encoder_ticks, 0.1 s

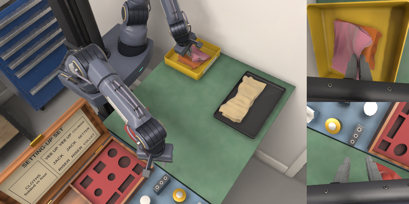R joints -7 47 -30 51 2 82 47, 608 -322 182, 0 0 -100, -86 -50 0, 31. L joints -32 24 -26 127 -44 44 39, 349 245 73, 2 33 -95, -6 -94 -33, 4. Torso joints 525. Camera 889 -548 1091, -41 38 -83, 78 62 -10
1966,2585,1710,2623,2070,2976,2577,31,1686,2320,1754,3496,1552,2550,2492,4,525

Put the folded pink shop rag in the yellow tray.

1966,2585,1710,2623,2070,2976,2578,31,1712,2323,1765,3499,1574,2518,2466,0,525
